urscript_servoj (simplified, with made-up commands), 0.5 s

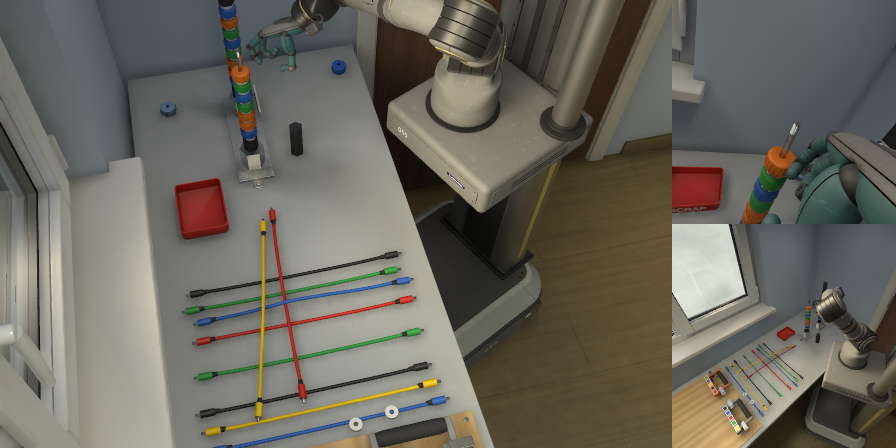R joints -42 46 -106 139 97 55 -51, 349 -247 300, 36 20 -91, 50 -86 1, 23, tips 13 15 91, 13 64 91, 5 37 62. Torso joints 575. Base. Camera 915 683 1344, -35 -45 -82, -79 61 0
servoj([-0.7387, 0.7942, -1.8552, 2.4195, 1.6875, 0.9560, -0.8894])
rq_move(183)
set_thumb([0.013, 0.015, 0.091])
set_index([0.013, 0.064, 0.091])
set_middle([0.005, 0.037, 0.062])
set_torso([0.575])
set_base([0.000, 0.000, 0.0000])

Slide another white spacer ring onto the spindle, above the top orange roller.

servoj([-0.9803, 0.7682, -1.7543, 2.4227, 1.7467, 1.0553, -1.0810])
rq_move(187)
set_thumb([0.013, 0.015, 0.090])
set_index([0.014, 0.064, 0.091])
